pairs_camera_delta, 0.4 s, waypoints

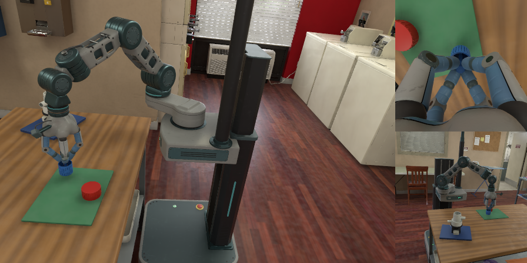R -449 83 930, -12 88 47, -48 -46 74, 10, tips 0 -17 156, 15 0 157, 0 13 157, -14 0 157. Base. Camera 671, 11 -87 -49

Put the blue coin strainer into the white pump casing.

position x=-38 y=-110 z=+33 rotation rx=-17.9 ry=-11.2 rz=+16.5 grip=-10 thumb thumb_x=+0 thumb_y=+13 thumb_z=-7 index index_x=-21 index_y=+0 index_z=-13 middle middle_x=+0 middle_y=-22 middle_z=-14 ring ring_x=+21 ring_y=+0 ring_z=-13 | base forward=+0 left=+0 turn_left=+0.0
